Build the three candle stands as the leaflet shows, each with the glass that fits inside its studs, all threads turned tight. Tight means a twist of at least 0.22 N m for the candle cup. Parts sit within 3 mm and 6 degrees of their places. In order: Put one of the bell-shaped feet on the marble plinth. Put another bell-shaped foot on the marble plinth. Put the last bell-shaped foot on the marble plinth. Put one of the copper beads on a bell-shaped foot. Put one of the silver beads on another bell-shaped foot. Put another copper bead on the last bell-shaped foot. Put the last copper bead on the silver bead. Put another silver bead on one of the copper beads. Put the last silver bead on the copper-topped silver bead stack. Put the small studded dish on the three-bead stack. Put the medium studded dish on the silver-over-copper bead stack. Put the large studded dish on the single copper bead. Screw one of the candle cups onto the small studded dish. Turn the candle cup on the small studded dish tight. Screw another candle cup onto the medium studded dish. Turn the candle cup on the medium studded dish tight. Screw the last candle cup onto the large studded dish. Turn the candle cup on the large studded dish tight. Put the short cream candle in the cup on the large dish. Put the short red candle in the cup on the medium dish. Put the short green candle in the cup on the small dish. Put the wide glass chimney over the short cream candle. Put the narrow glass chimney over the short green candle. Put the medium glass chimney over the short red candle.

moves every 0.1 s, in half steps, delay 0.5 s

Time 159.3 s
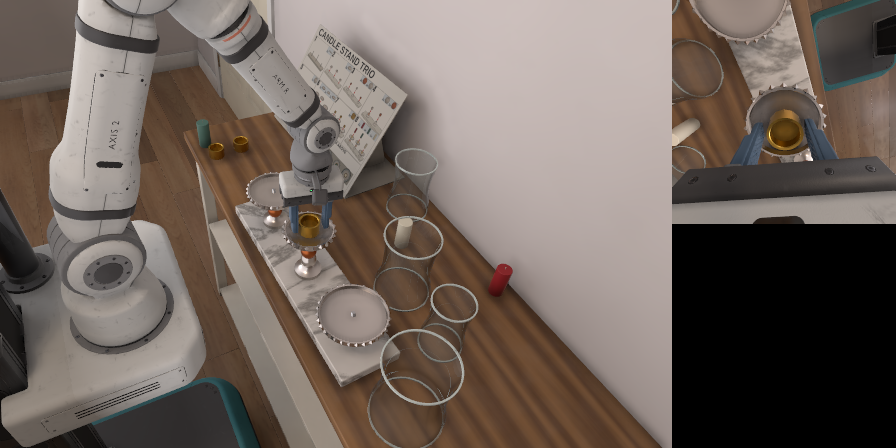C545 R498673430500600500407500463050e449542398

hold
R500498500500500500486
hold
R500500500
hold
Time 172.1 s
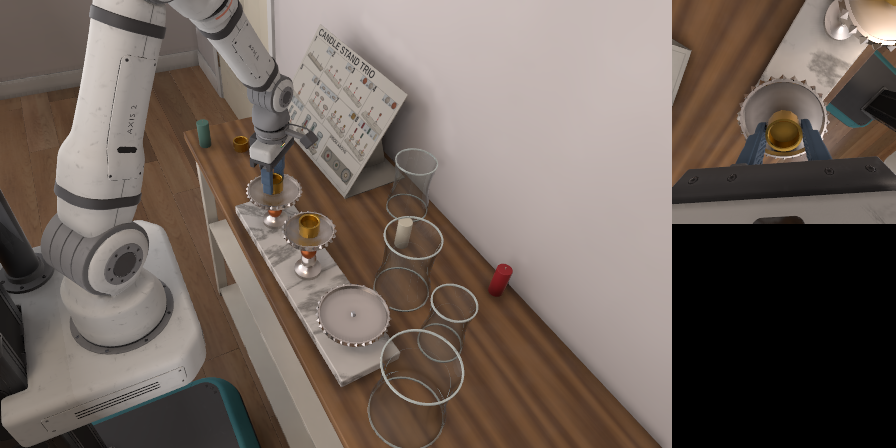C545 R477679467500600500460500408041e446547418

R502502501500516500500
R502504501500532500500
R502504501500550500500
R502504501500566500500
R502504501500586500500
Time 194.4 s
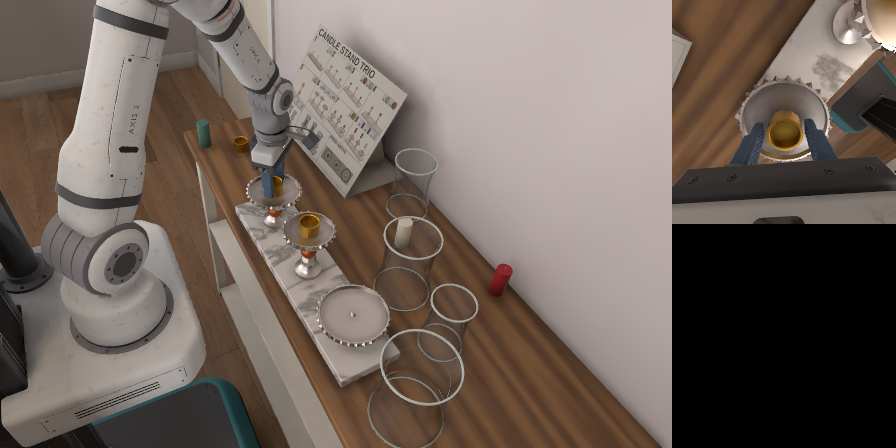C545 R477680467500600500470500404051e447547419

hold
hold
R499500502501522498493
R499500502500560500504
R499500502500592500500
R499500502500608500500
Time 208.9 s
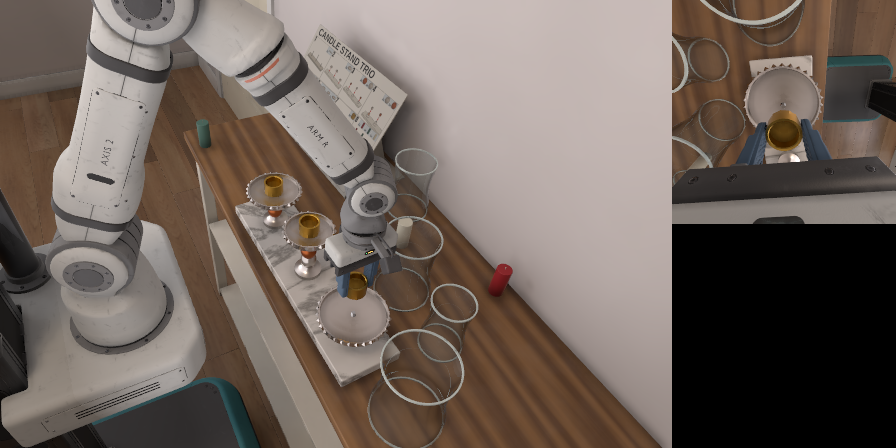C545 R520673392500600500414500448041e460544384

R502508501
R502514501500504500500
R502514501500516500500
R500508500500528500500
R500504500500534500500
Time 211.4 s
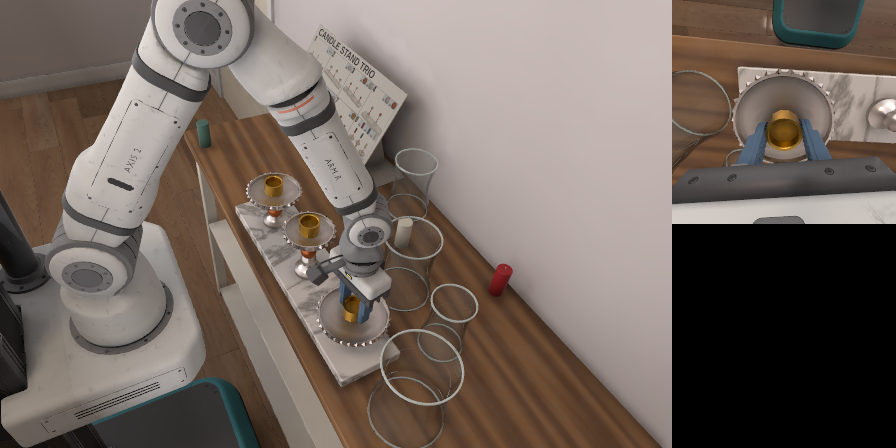C545 R520686391500600500447500585041e471549385

R501504503500614500500
R501504503500612500500
R501504503500612500500
R501504503500612500500
R501504503500612500500
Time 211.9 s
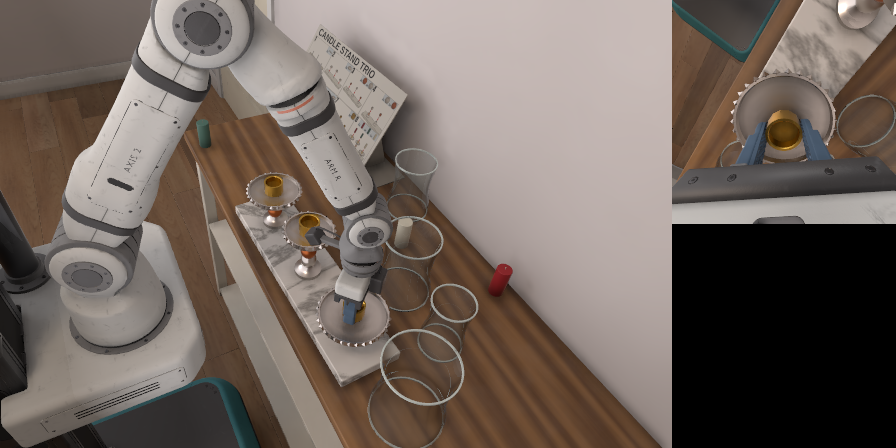C545 R520686391500600500546500589041e471549385

R503504503500612500500
R503504503500612500500
R503504503500612500500
R503502503500602500500
R503502503500584500500
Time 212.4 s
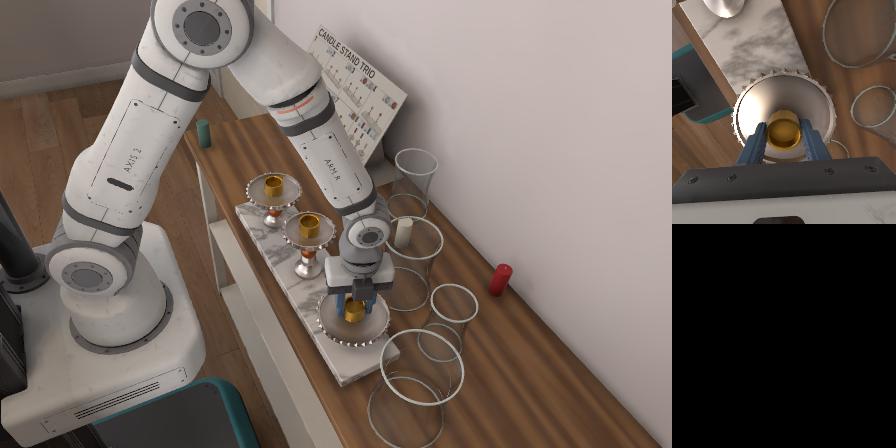C545 R520687391500600500600500505041e471549385

R503502503500550500500
hold
R503502503501504498500
hold
hold
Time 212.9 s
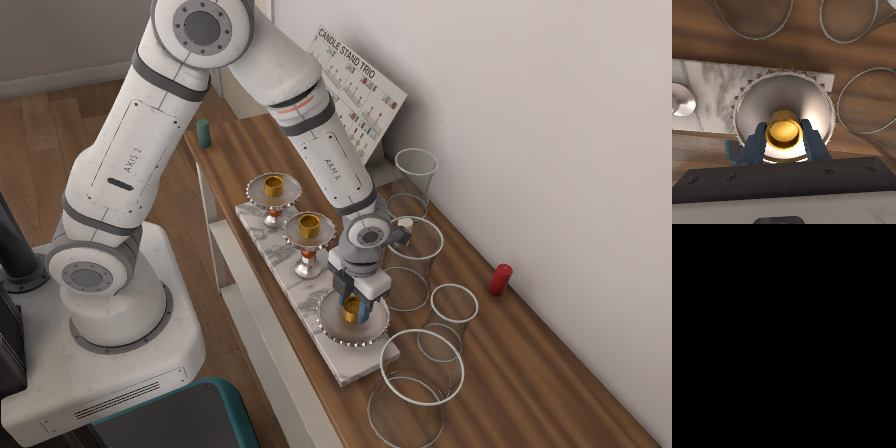C545 R520687391500600500557500418041e471549385

R503504503500500500510
R503504503500500500509
hold
hold
R500500500500496500500
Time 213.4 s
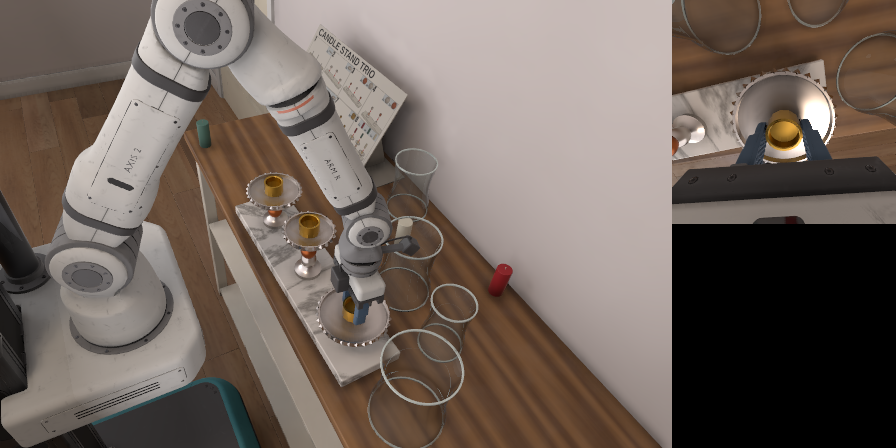C545 R520687391500600500537500407041e471549385

R498498499501480498500
R500500500500458500500
R500500500500428500500
R500500500500404500500
R498498499500392500500
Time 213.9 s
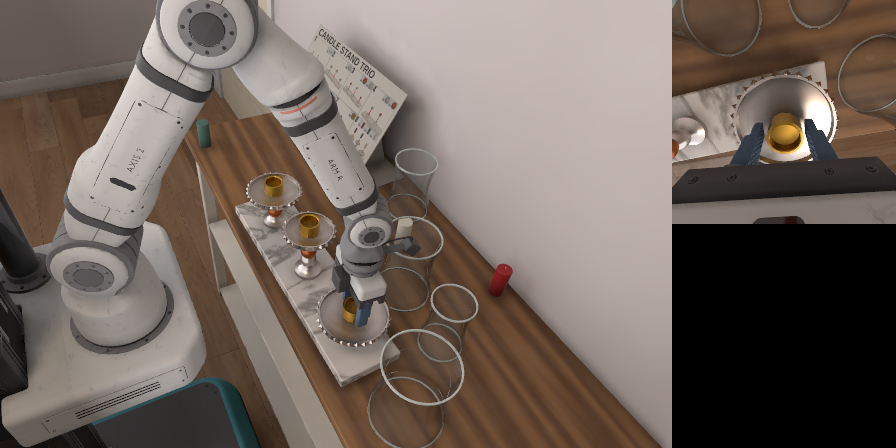C545 R520687392500600500537500407050e471549385

R500500500500388500500
R500500500500388500500
R500500500500388500500
R500500500500388500500
R500500500500388500500
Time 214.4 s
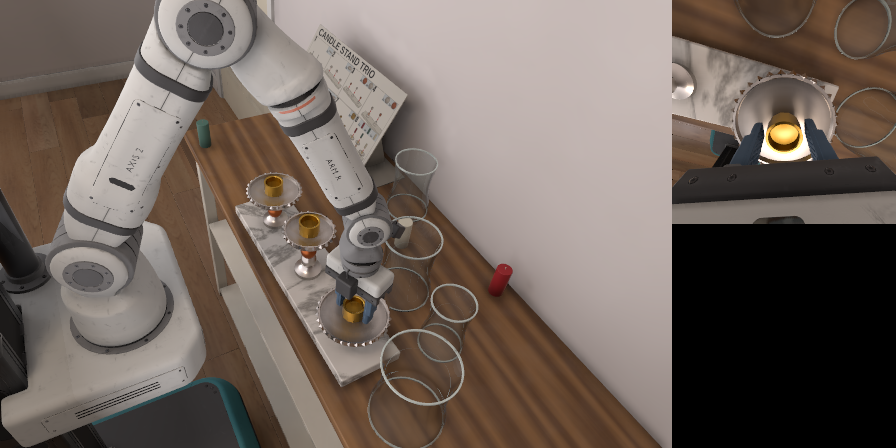C545 R520687392500600500583500445050e471549385

R500500500500388500500
R500500500500388500500
R500500500500388500500
R500500500500388500500
R500498500498388499500
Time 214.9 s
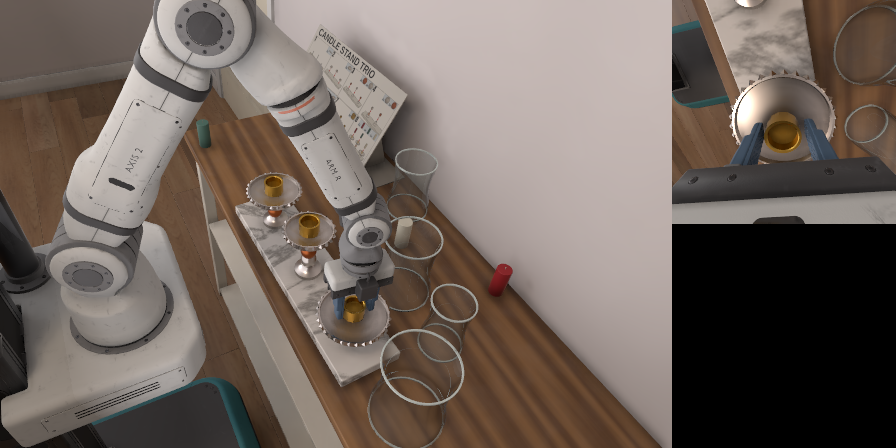C545 R520687392500600500590500545050e471549385

R501498498498388499500
R500500500500388500500
R500500500500390500500
R500500500500390500500
R498500499498388499500
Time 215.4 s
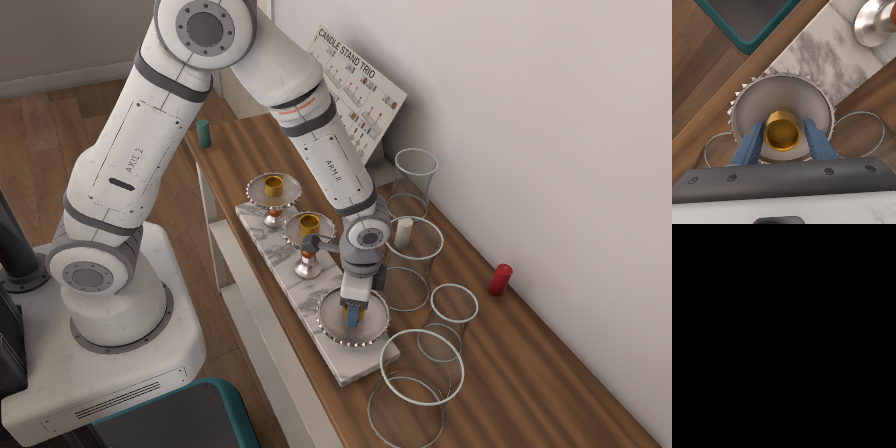C545 R520687392500600501506499600050e471549385

R500500500498388499500
R500500500500388500500
R500500500500388500500
R500500500500388500500
R500500500500388500500
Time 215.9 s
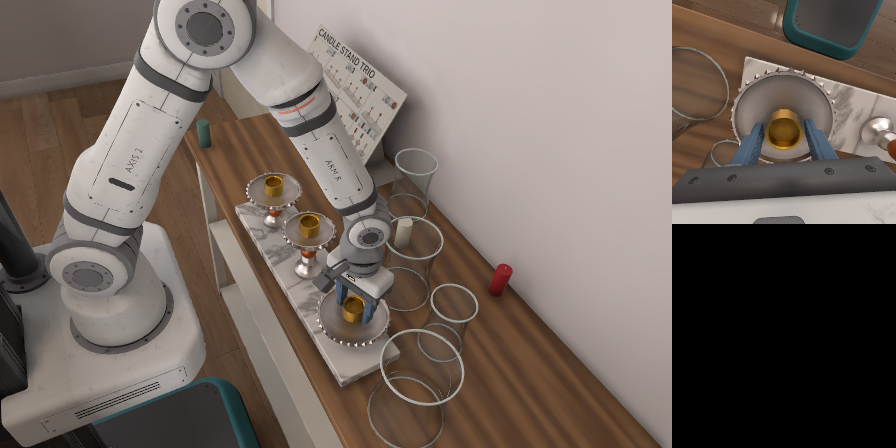C545 R520687392500600500417500556050e471549385

R500500500500388500500
R500498500500388500500
R500498500500392500500
R500500500500416500500
R500500500500444500500
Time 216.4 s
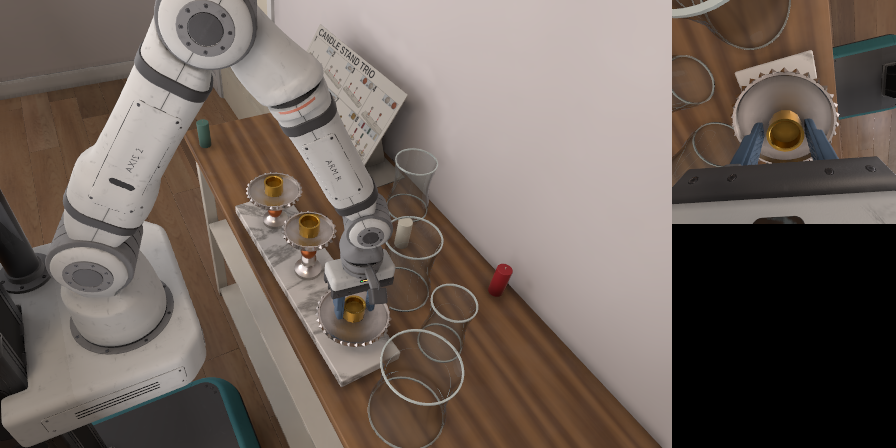C545 R520687392500600500410500457050e471549385

R500500500500472500500
hold
hold
R500500500500500500486
hold
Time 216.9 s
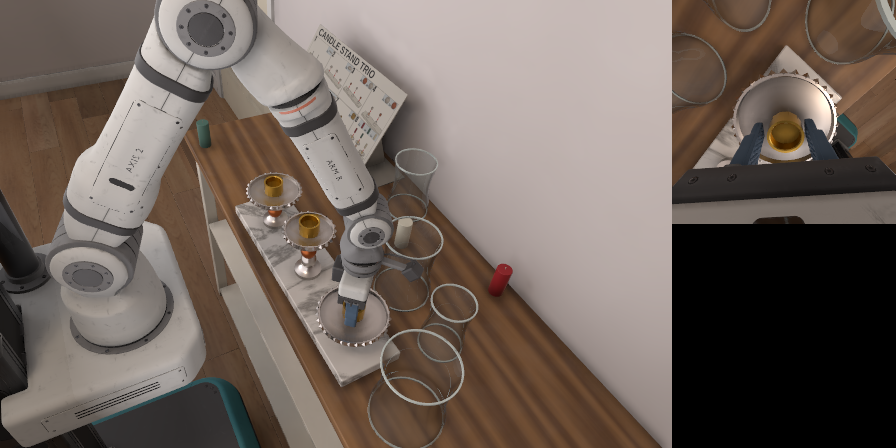C545 R520687392500600500478500402050e471549385

hold
hold
hold
hold
R499500502501504498493
R499500502501520498504
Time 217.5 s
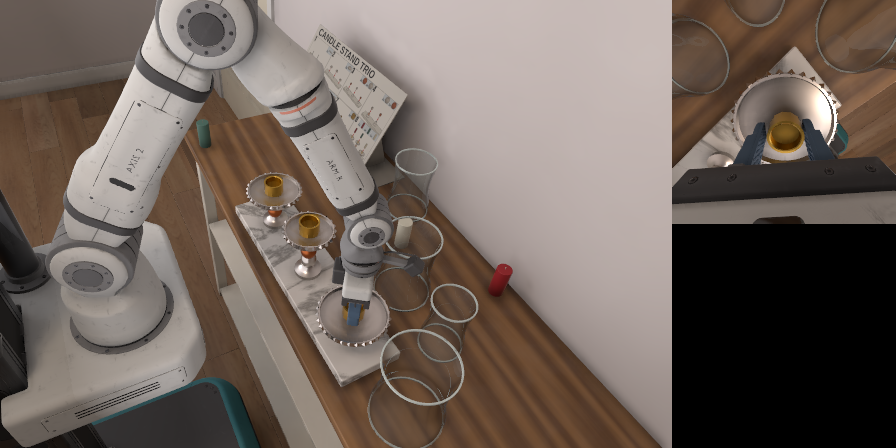C545 R520687391499600500486500401042e471549385

R499500502500540500500
R499500504500572500500
R499500504500598500500
R499498504500610500500
R501498504500614500500
R501498504500614500500
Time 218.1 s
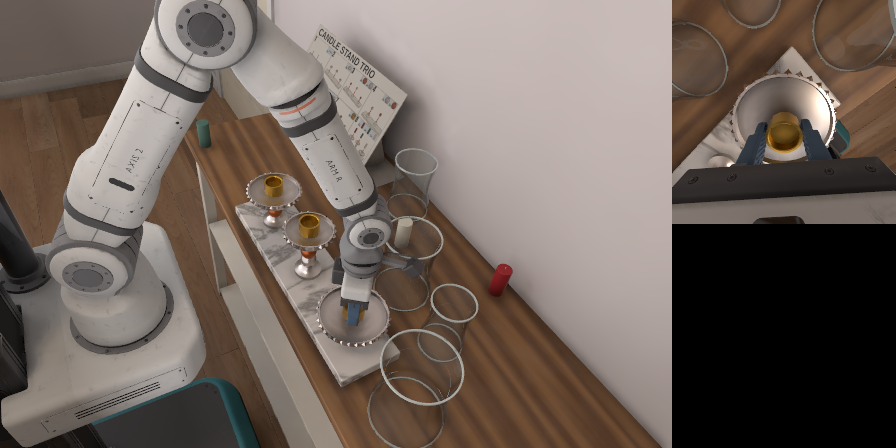C545 R520687391500600500480500402041e471549385

R501498504500614500500
R501498504500614500500
R502498505500614500500
R502498505500614500500
R502498505501614498500
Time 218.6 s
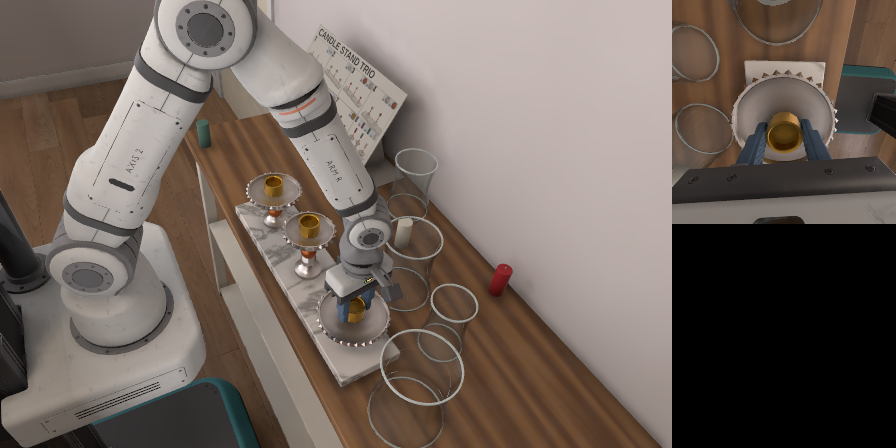C545 R520687391500600500413500450041e471549385

R502498505501612498500
R504498506501612498500
R505498504501614498500
R505498504501614498500
R505498504501614498500
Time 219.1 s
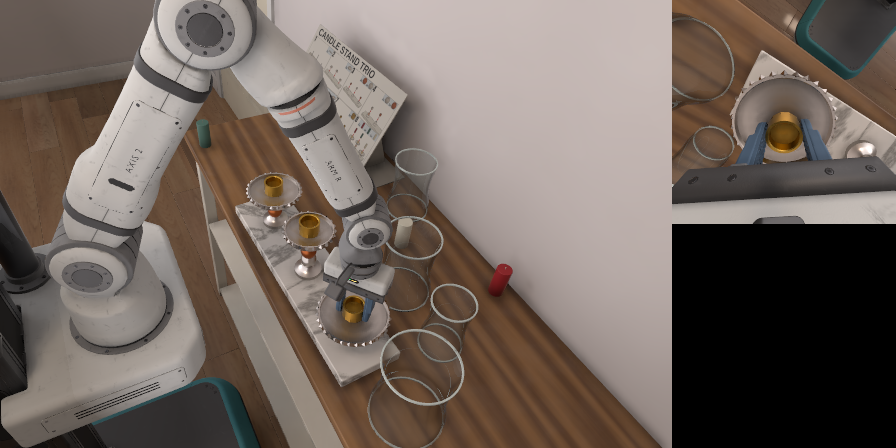C545 R520687391499600500414500550041e471549385

R506498502501614498500
R506498502501614498500
R504498501500614500500
R504498501500614500500
R504498501498612499500
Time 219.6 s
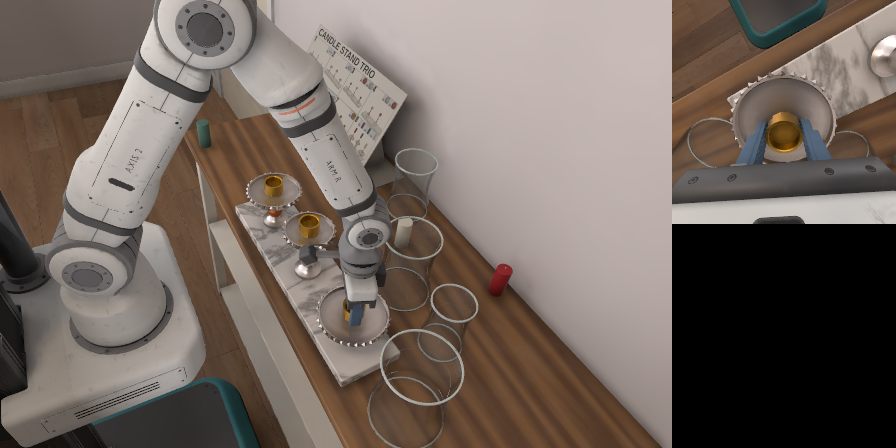C545 R520687391499600500499500600041e471549385

R504498499498612499500
R503498499500614500500
R502498501500614500500
R502498501500614500500
R502498501500614500500
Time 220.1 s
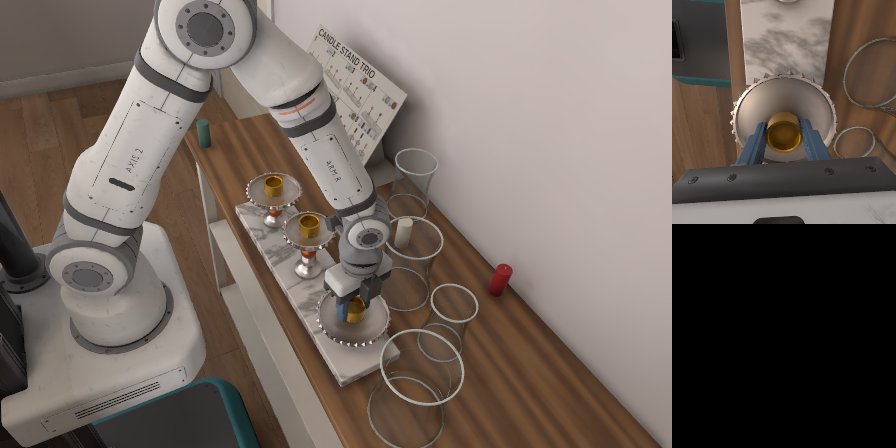C545 R520687392500600500586500550041e471549385

R500498500500608500500
R500496500500584500500
R500496500500556500500
R499496502500530500500
hold
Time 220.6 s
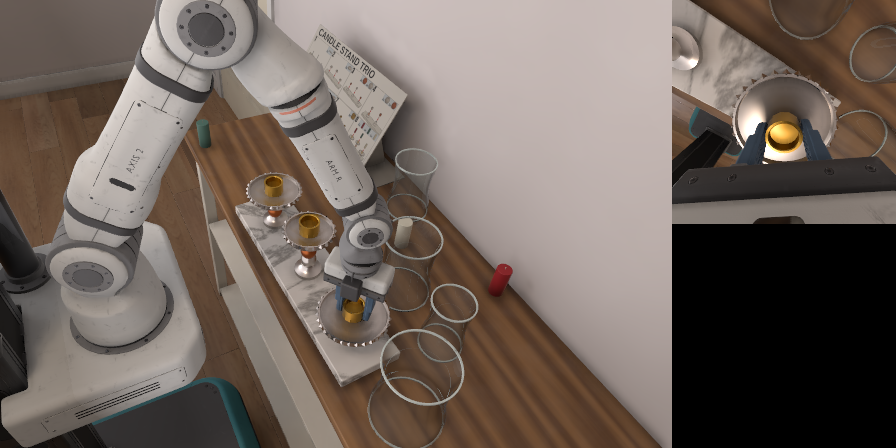C545 R520687392500600500587500451041e471549385

hold
hold
R499496502500498500510
R499496502500498500509
hold
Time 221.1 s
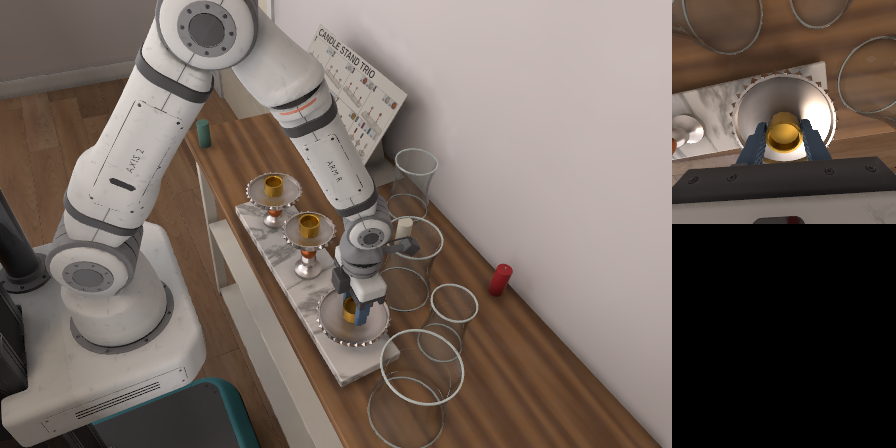C545 R520687391500600500538500407041e471549385

R500500500500500500500
R500502500500490500500
R500500500500472500500
R498500499500444500500
R500500500500414500500
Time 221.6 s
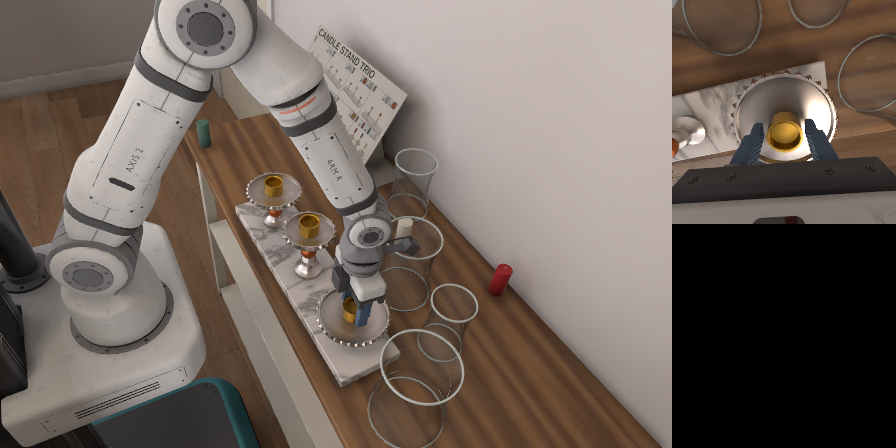C545 R520687392500600500537500407050e471549385

R500500500500396500500
R500498500500388500500
R500498500500388500500
R500500500500388500500
R500500500500388500500
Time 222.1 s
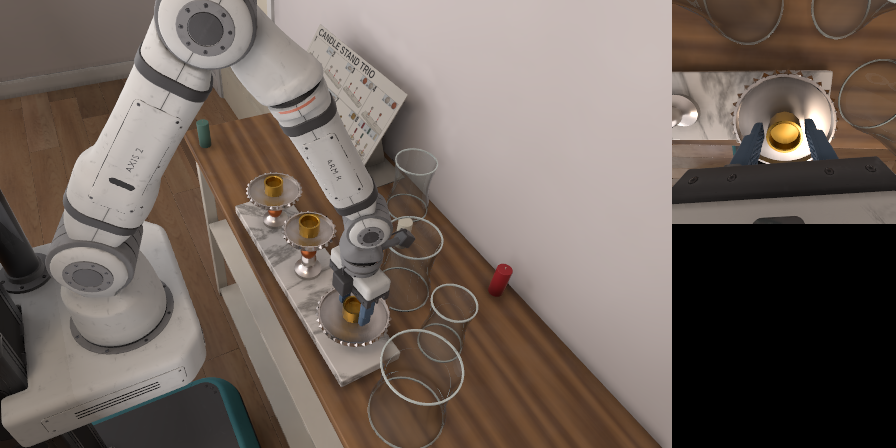C545 R520687392500600500563500423050e471549385

R500500500500388500500
R500500500500388500500
R500500500500388500500
R500500500500388500500
R498500499500388500500
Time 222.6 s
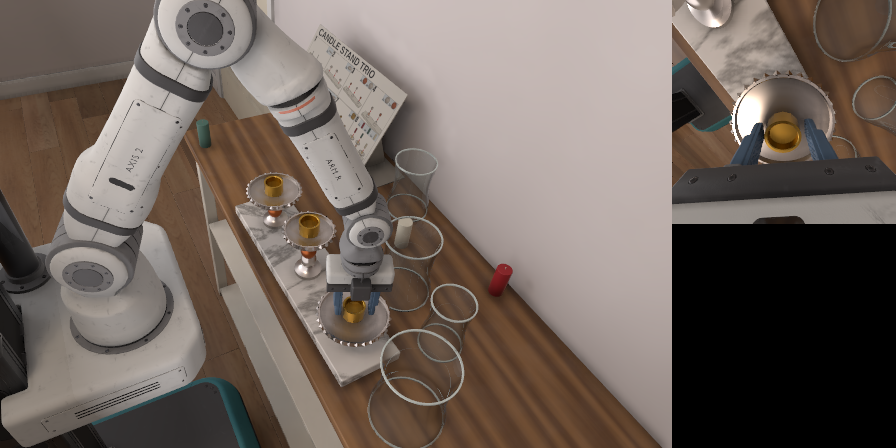C545 R520687392500600500599500515050e471549385

R498500499500388500500
R501498498500390500500
R501498498498390499500
R500500500498388499500
R499500502500388500500
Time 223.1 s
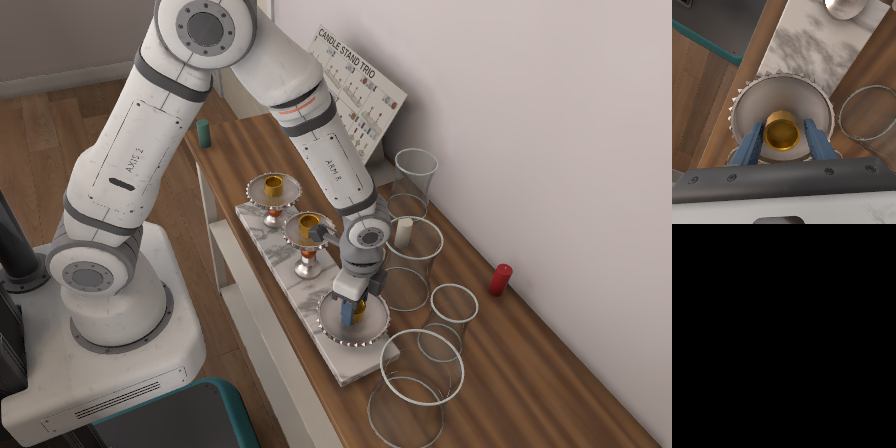C545 R520687392500600500537500593050e471549385

R500500500500388500500
R500500500500388500500
R500500500500388500500
R500500500500388500500
R500498500500388500500
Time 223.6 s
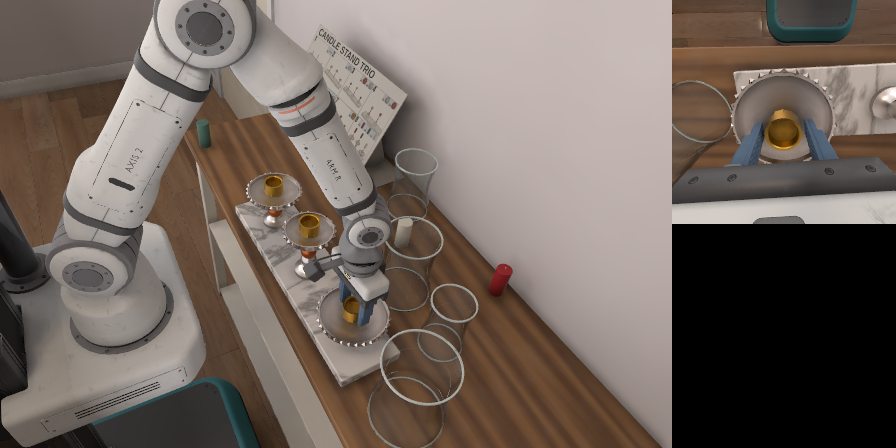C545 R520687392500600500439500579050e471549385

R500498500500388500500
R500500500498388499500
R500500500500388500500
R500500500500388500500
R501500498500404500500
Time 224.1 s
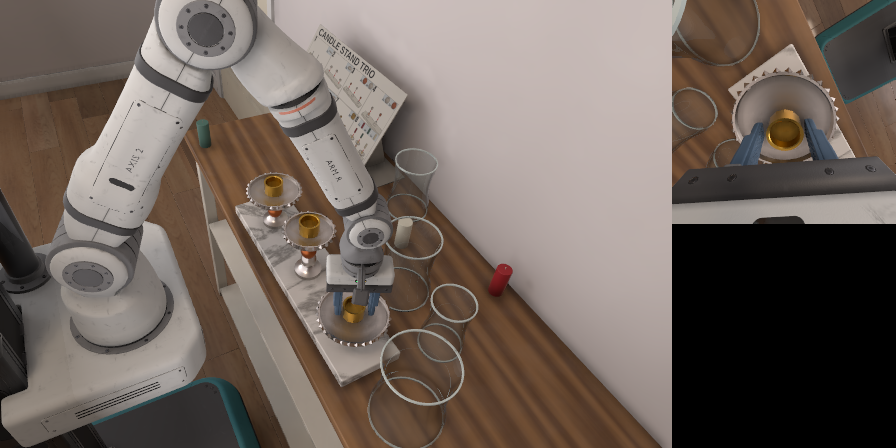C545 R520687392500600500401500487050e471549385

R498500499500430500500
R500500500500458500500
hold
hold
R500498500500500500500
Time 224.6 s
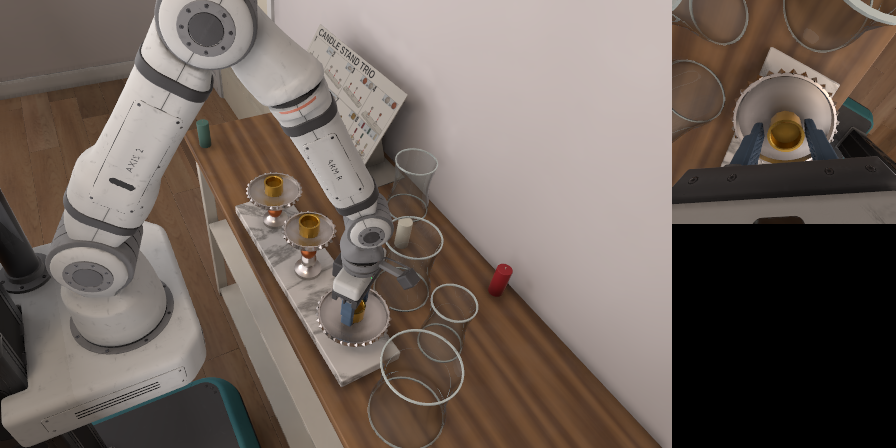C545 R520687392500600500461500408050e471549385

hold
hold
R500500500500500500486
hold
hold
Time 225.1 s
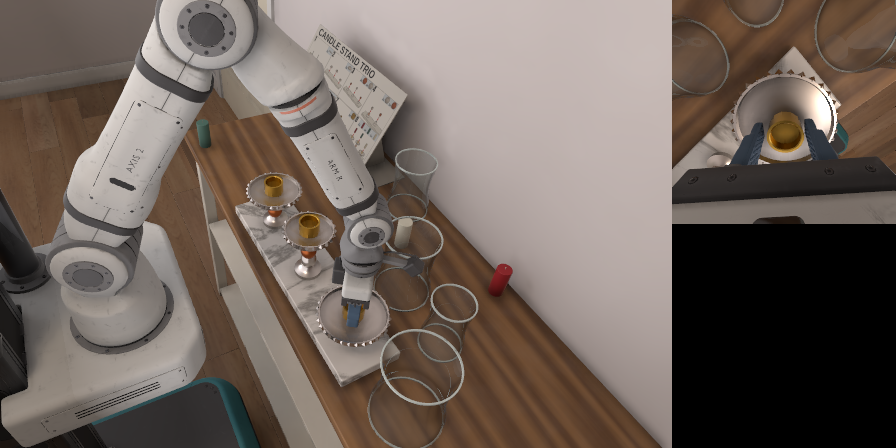C545 R520687392500600500486500401050e471549385

hold
hold
hold
R499500504501522498493
R499500504501562498504
R499500504502594501500
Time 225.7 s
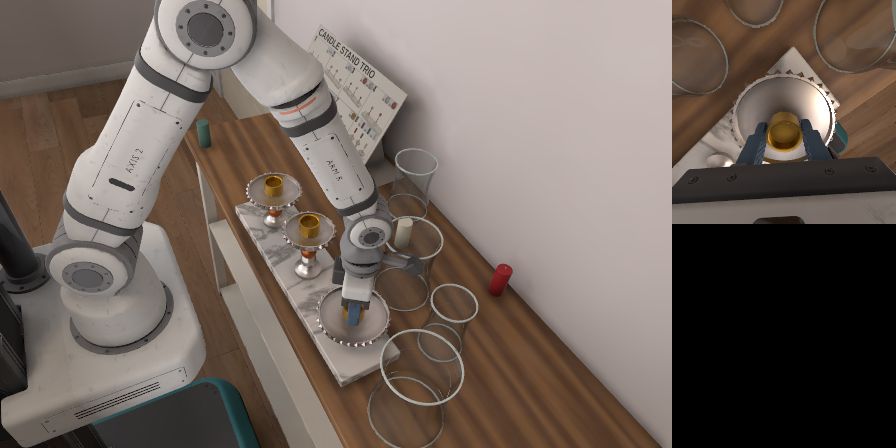C545 R520687391500600500486500401042e471549385

R499500504502608501500
R499500504502612501500
R501500504500612500500
R501500504501612498500
R501500504501614498500
R502500505503614499500
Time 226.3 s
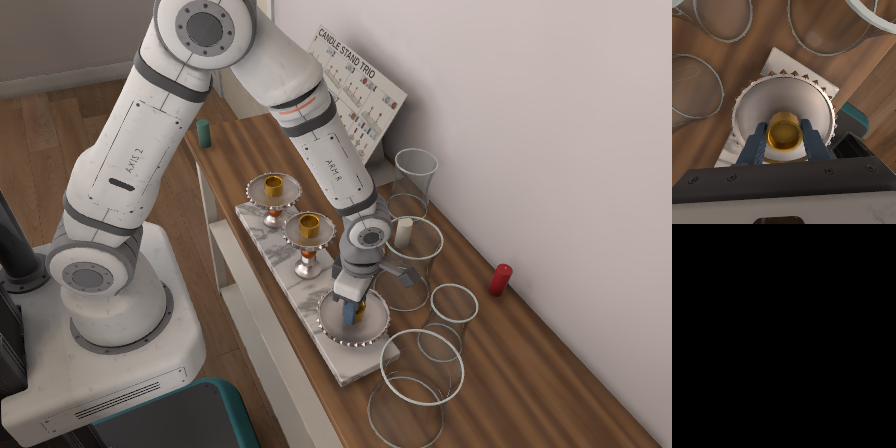C545 R520687391500600500449500414041e471549385

R502500505503614499500
R502500505501614498500
R502500505501614498500
R504500506501612498500
R505500504501612498500
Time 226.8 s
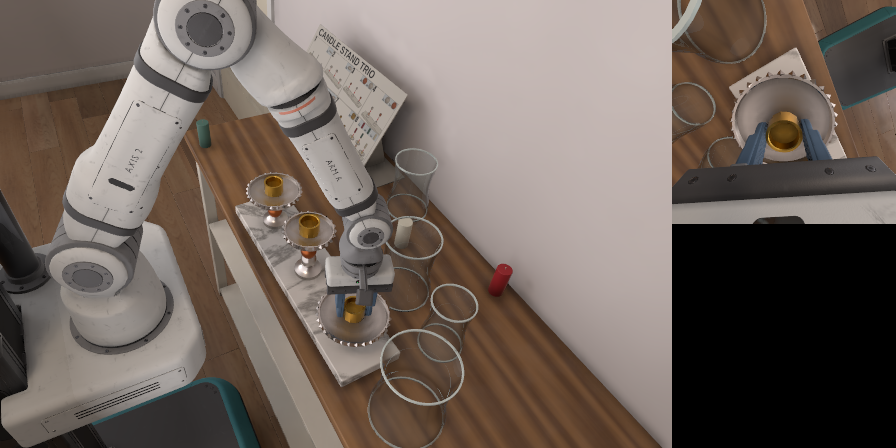C545 R520687391500600499400500500041e471549385

R505500504501614498500
R505500504501614498500
R506498502501614498500
R506498502500614500500
R506498502500614500500
